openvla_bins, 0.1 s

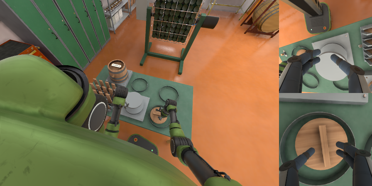R 213 219 977, -15 29 95, 28 -91 32, 55, tips 0 -37 145, 12 35 146, -12 35 146. L -131 101 798, 17 62 77, -74 -44 51, 26, tips 0 22 146, 12 -21 146, -12 -21 146. Base. Camera 1004, 0 -51 -86

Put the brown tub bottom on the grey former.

128 130 132 128 128 128 89 128 135 128 128 121 128 128 121 128 128 128 128 128 128 128 53 128 128 128 128 128 128 128 128 128 128 128 128
